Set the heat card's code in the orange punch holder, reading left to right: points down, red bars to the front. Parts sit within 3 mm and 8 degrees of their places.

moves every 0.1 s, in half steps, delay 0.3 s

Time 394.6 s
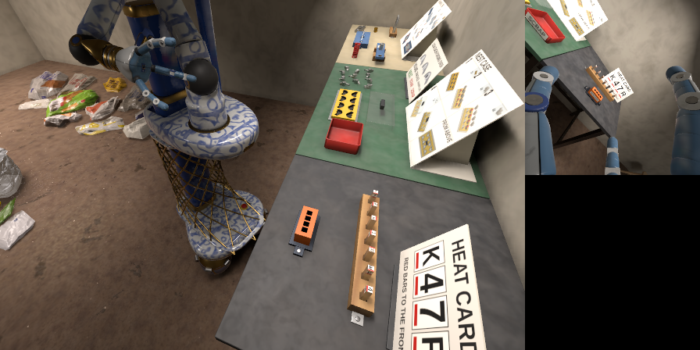C545 R447562397595516472481457411142t500418647i571541647m429541647e417511479

hold
B502496502
B509487509
B517475517
B525464525
B530455530
B533452533
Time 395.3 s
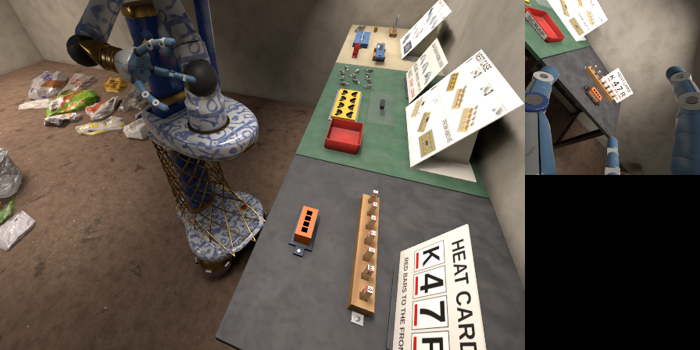C545 R447562394595516473482457411142t500418647i571541647m429541647e417511476

B534451534
B531455531
B526461526
B519472519
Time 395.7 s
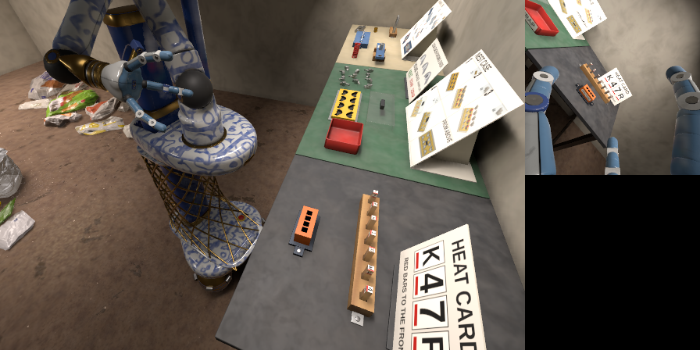C545 R451562372597516482490458410142t500418647i571541647m429541647e414511453

B511484510
hold
hold
hold
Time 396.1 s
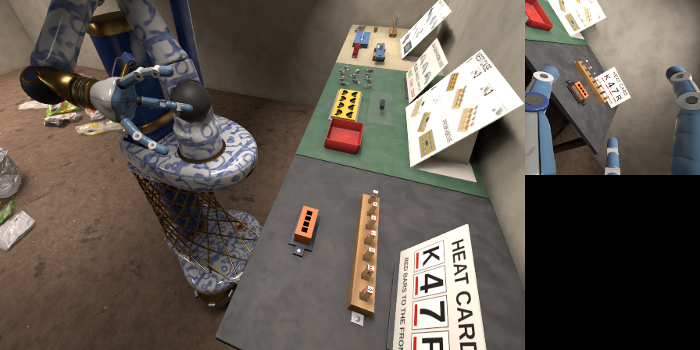C545 R456563355598516489497458409142t500418647i571541647m429541647e413511431

hold
R510500497502500499500t500503500i497499500m503498500
R520502496504500501500t500509500i493496500m507496500
R538504493507502502500t500512500i490494500m510494500
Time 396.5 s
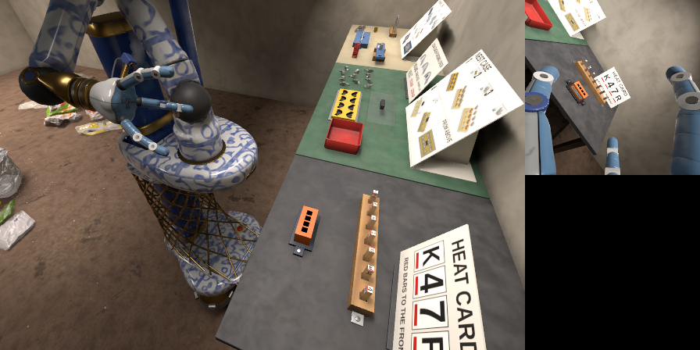C545 R456562355598516489497457410142t500418647i571541647m429541647e413511430

R557506488510502506500t500510500i491494500m509495500
R579508484513502509500t500507500i491495500m509495500
R596512479516504514500t500506500i491495500m509495500
R609516480520506519500t500505500i491495500m509495500
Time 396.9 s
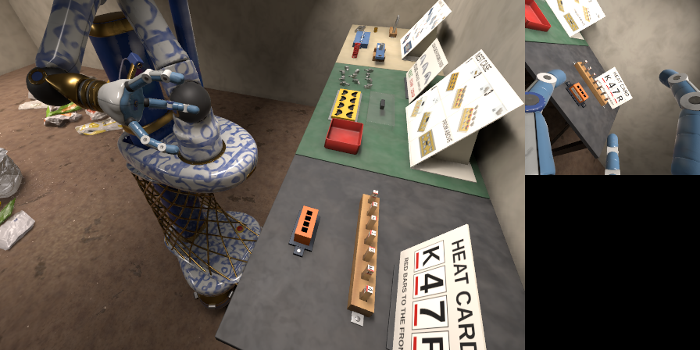C545 R462563355598518489497461408127t500429647i562536647m438536647e415510430

R614518478521508523500t500506500i491495500m509495500
R614518478520508526500t500507500i491495500m509495500
R614522478520508528500t500508500i491494500m509494500
R615524480521510529500t500508500i490494500m510494500
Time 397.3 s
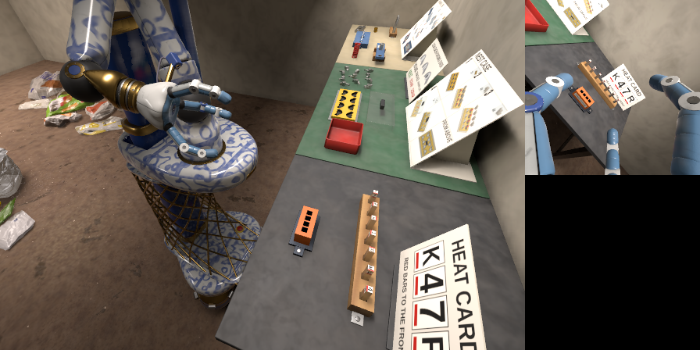C545 R482566351595531490499473404105t500437647i551530647m449530647e422507428

R617526479520512534500t500508500i490494500m510494500
R612528479519514536500t500508500i490494500m510494500
R612530479519514538500t500508500i489494500m511494500
R613532480517514539500t500510500i489494500m511494500
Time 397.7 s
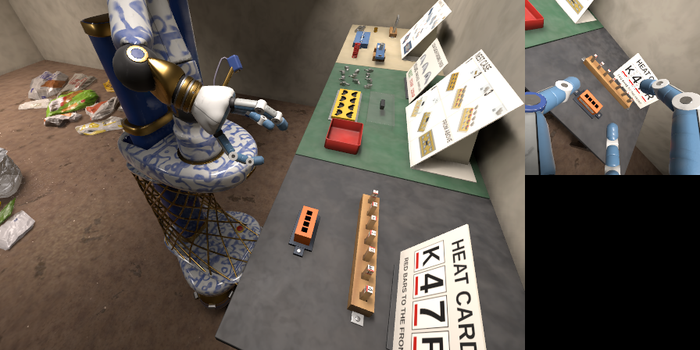C545 R505572346585552491498487401081t500446647i540523647m460523647e429503422

R613536480515514539500t500512499i489494499m511494499
R609540482516516541500t500513499i488493499m512493499
R605544481514518544500t500513500i495497500m505497500
R603548481513518544500t500512500i496498500m504498500
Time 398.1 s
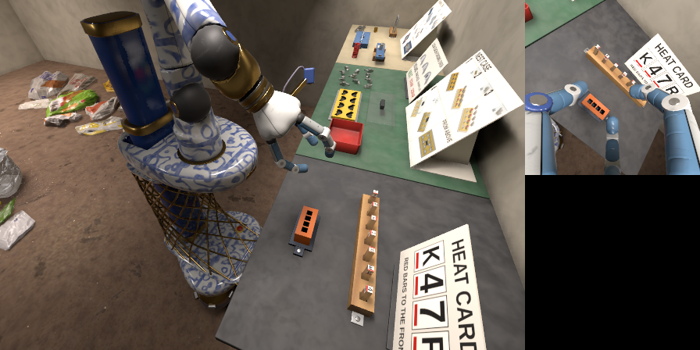C545 R530581341562578494490500401051t500460647i526515647m474515647e447500406

R601554482511518545500t500512500i497498500m503498500
R591558485509516545500t500502499i493496498m506496498
R581560485506516544500t500509496i483490492m517490492
R561556489504514536500t500501500i499500500m501500500
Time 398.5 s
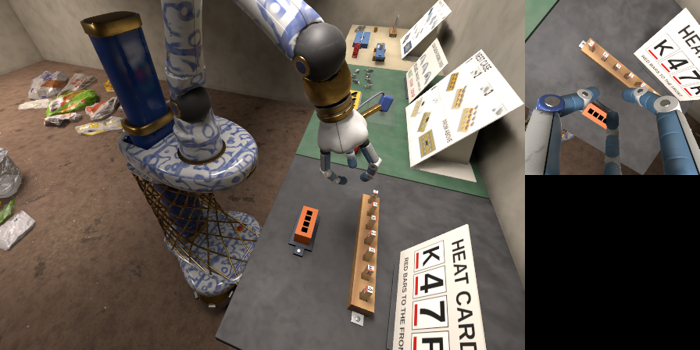C545 R550592337533594497477505403030t500475647i519511647m481511647e471505388

R541548492504512528500t500508498i494497497m506497497
R526532495501508518500t500497502i508505504m492505504
R516522498499504513500t500499500i503501501m497501501
Rt500498502i507504503m494504503
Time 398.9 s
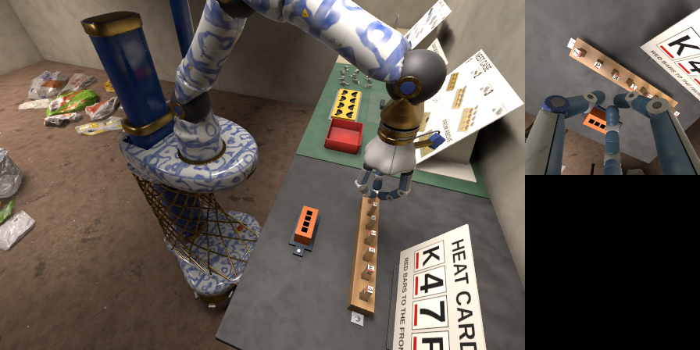C545 R562602335508600499468502405014t500480645i511506644m489506644e490515380

R500502500
R499500498500500500500
hold
R500500500m499500500
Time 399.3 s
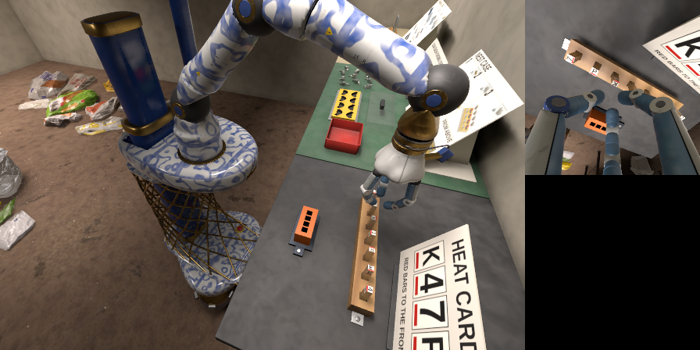C545 R565606335500600500465500406021t500480646i516509646m485509646e499522378

hold
R502504499
R503512497
R503526495
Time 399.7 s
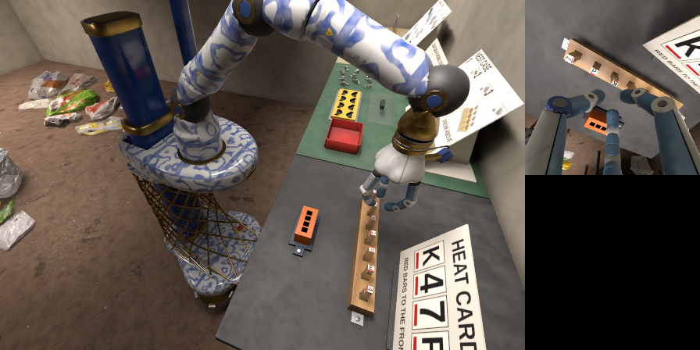C545 R565606334500600500465500406024t500480647i517510647m483510646e499523378

R502536493
R503546495
R501550498
R500544500
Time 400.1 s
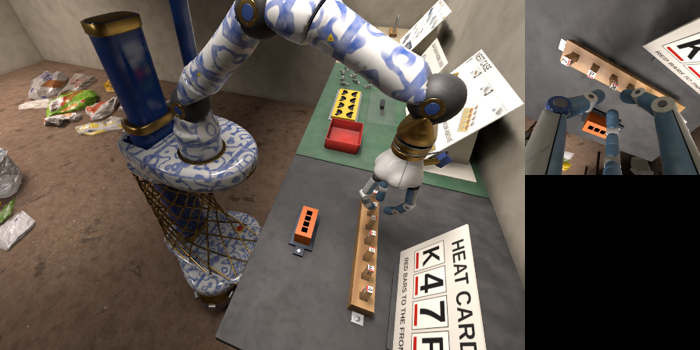C545 R565610334499600500465500406024t500480647i517510647m483510646e500524377

R500538500t500503500i498499500m502499500
R500526500t500505500i496498500m504498500
R500516500t500505500
R500508500t500505500i496497500m504498500
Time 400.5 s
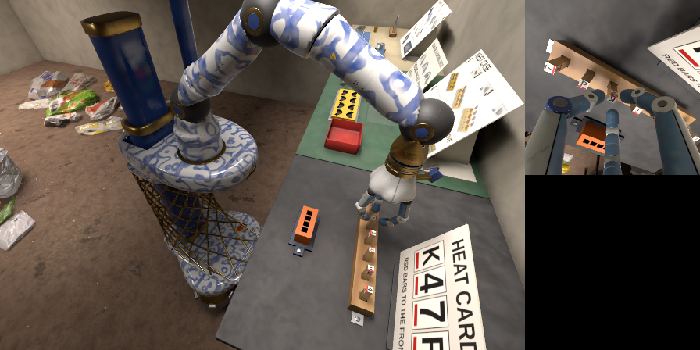C545 R565620333499600500465500406024t500480647i517510647m483510646e502527376

Rt500505500i496497500m504498500
Rt500505500i496497500m504497500
R500498500500502500500t500501499i498499499m501499499
Rt500503498i494497497m505497497
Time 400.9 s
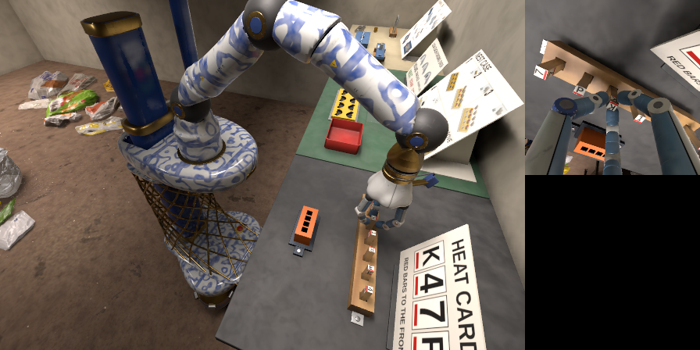C545 R565623333500600500465500406013t500487647i513507647m487508647e503528375

R500500500t500506496i490495494m510495494
R498498501t500507496i490495494
R498486501t500506497
R498468501500498500500
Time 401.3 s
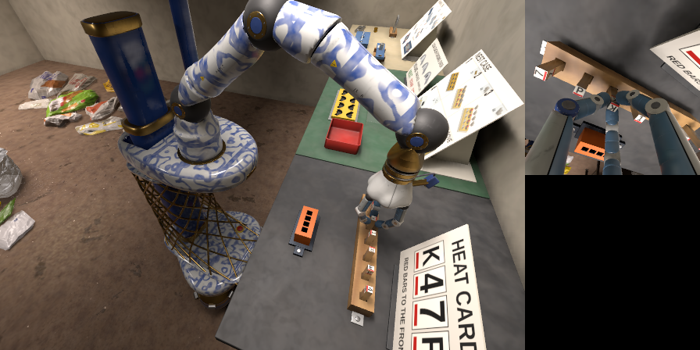C545 R565623333499600500464500407010t500488646i512506647m488507646e503528375

R494442502500488500500m510496495
R485426504500472500500
R469434507500442500500
R457454510500412500500
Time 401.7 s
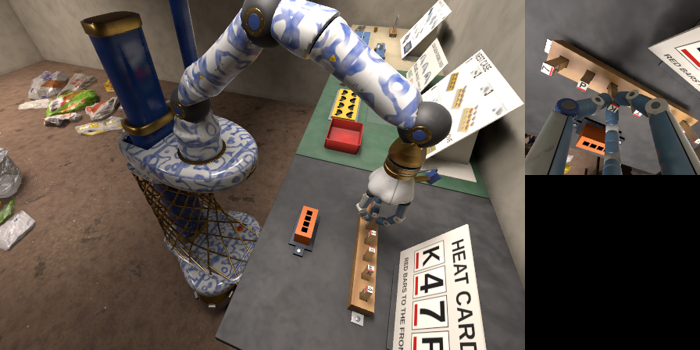C545 R565616333500600500467500406009t500489646i512506646m488506646e501526376

R457472510500394500500
R461484509499390502500
R467492507499390502500
R471494508501388502500i490497495
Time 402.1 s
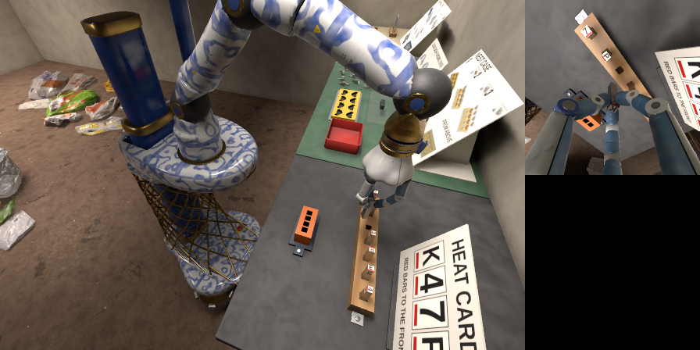C545 R557606335501600500523500403009t500489646i512506646m488506646e492518377

R471494508501388502500
R473496506498390501500
R473498506498388501500
R473498506499390502500
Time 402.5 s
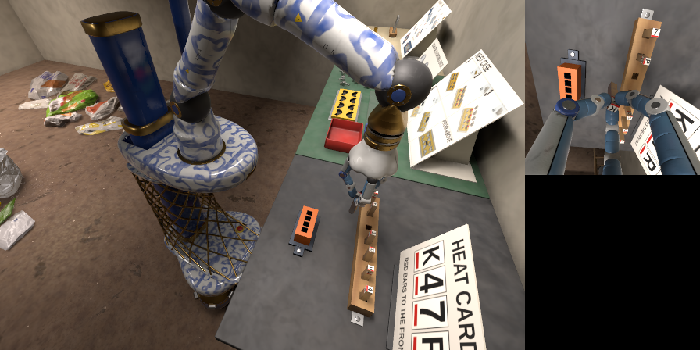C545 R552605337500600500580500441009t500489646i512506646m488506646e486515376

R469498509501388502500
R467500509501390502500
R461502509498390501500
R455506511498392501500
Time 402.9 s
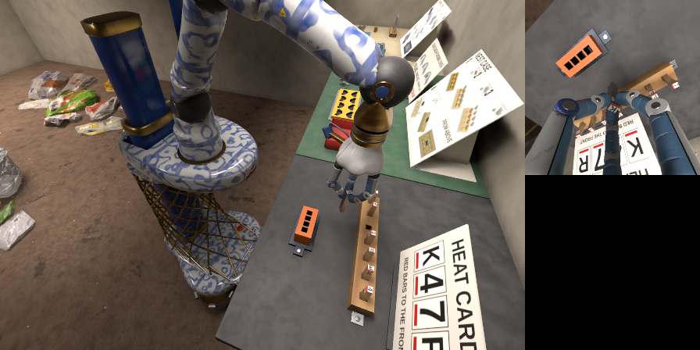C545 R546604338500600500599500517009t500489646i511506646m488506646e480512375

R446510515501408502500
R442518516501430502500
R453524511501460502500i490497495m511497495
R473522508
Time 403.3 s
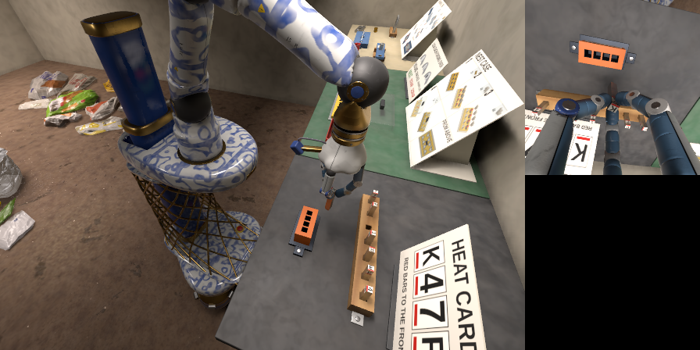C545 R537605341501600500558500582009t500489646i511506646m488506646e473509376

R488514503500498500500
hold
R498500501
hold
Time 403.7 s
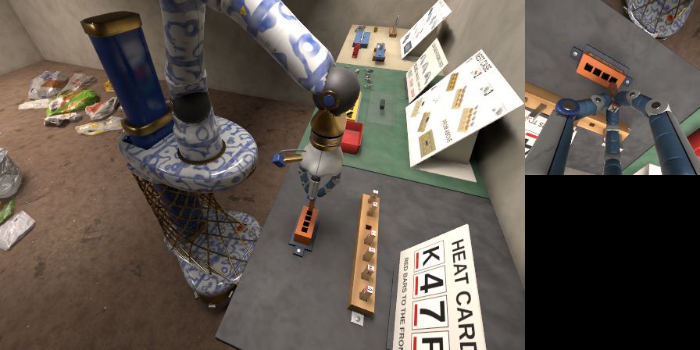C545 R529610343500600500536500593009t500490645i512506646m488507646e467507378

hold
R499506498504500501500t500504498i489497495m511496494
R501514496508500500500
R501520496508500498500
R499522498
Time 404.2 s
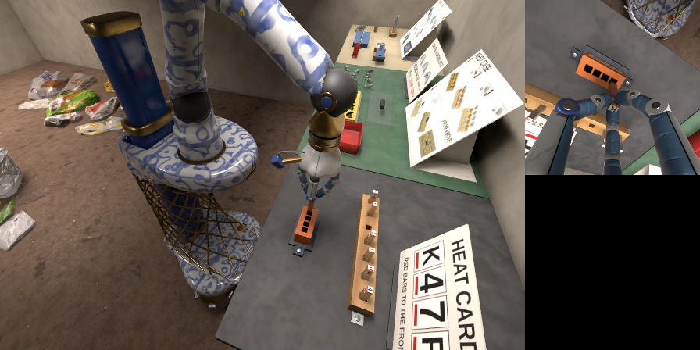C545 R529610343500600500536500593009t500490645i512506646m488507646e467507378

R498528501
R500532500
R500530500
R500526500t500503499i492498496m508497496
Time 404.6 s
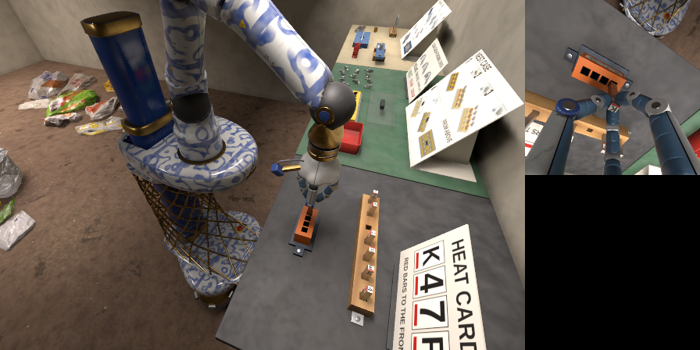C545 R529615342501600504536496593009t500490645i512506646m489507646e468508375

R500518500t500501500i497499499m503499499
R500510500t500499500i501500500m499500500
R500504500i501501500m499501500
Rt500498500i501501500m499501500
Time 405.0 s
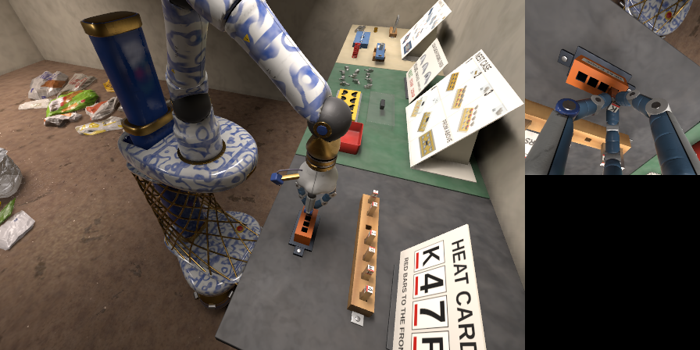C545 R529621342501600505536495593009t500489646i512507646m488507646e470510372

Rt500497500i502501500m498501500
Rt500494500i504503500m496502500
Rt500494500
Ri502502500
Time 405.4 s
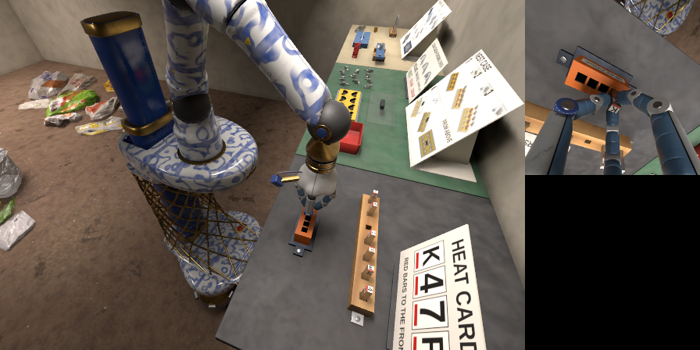C545 R529622342501600504536496593013t500488646i514507647m486508646e471511371

R498498501t500497501
R498488501
R501476498
R508462483
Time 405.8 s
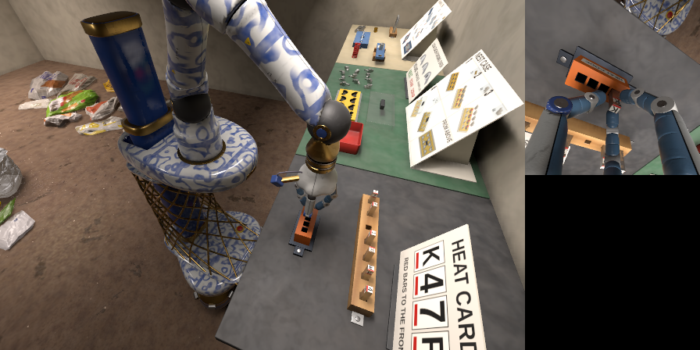C545 R529622342501600504536496593022t500481646i517510646m483510646e471511371

R516452462
R528462430498500501500
R539478404494500502500
R546490389494500502500
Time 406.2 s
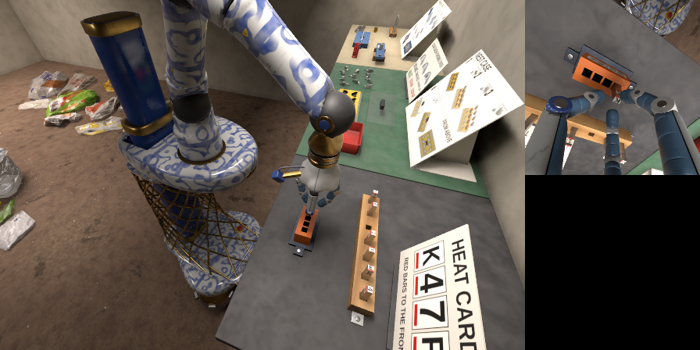C545 R530615339501600504536496593023t500480647i517510646m483510646e470510372

R548494384494500502500
R546500385
R545506387
R541510401
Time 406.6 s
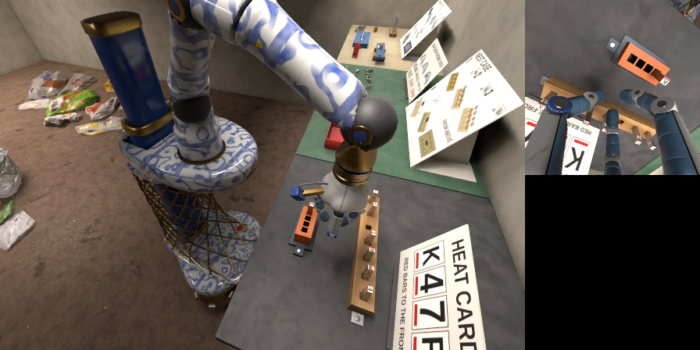C545 R538611320500600502536498593023t500480647i517510646m483510646e475516364

R534514415
R524516445
R512516470
R504510486
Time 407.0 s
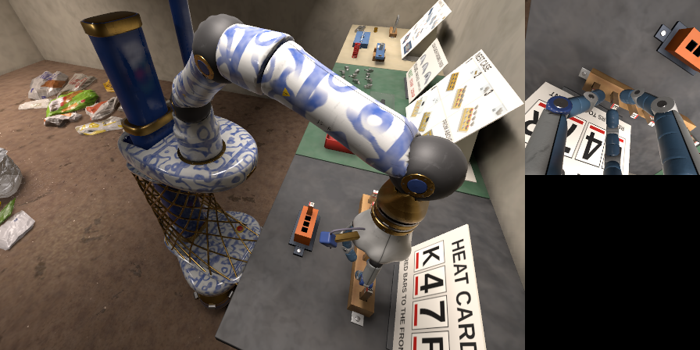C545 R548613296499600501536499593023t500480647i517510646m483510646e487537348

hold
hold
hold
hold
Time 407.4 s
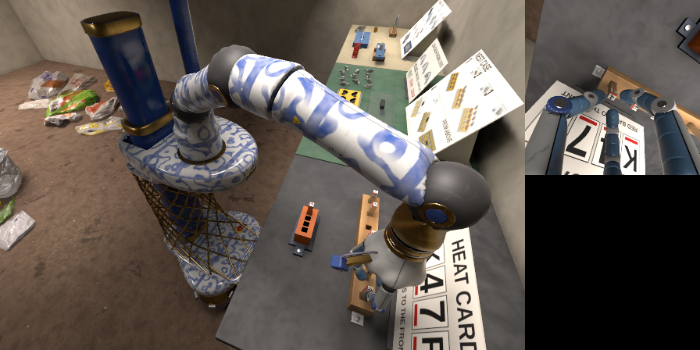C545 R549615292500600501536499593023t500480647i517510646m483510646e490542346

hold
R502498499
hold
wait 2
R502502501
